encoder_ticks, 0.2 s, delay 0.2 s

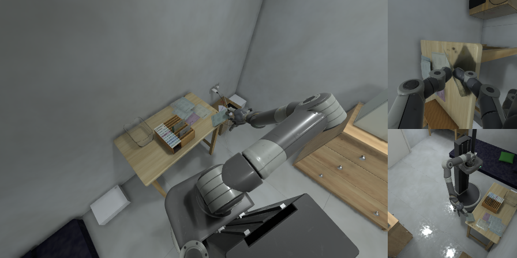R joints 89 65 32 102 65 29 17, 513 -442 101, 79 8 -60, -59 -14 -79, 0, tips 0 -12 177, 30 117 163, 0 11 180, -30 119 162. Torso joints 773. Base. Head -28 55. Camera 4 122 932, 51 -27 -82, -47 -88 0
3061,2790,2407,3207,2786,2379,2238,0,0,-12,177,30,117,163,0,11,180,-30,119,162,773,0,0,2048,1730,2673

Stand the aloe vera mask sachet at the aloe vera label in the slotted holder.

2863,2586,2274,3268,2720,2300,2498,0,0,-8,175,30,117,163,0,3,177,-30,120,161,773,0,0,2048,1731,2674
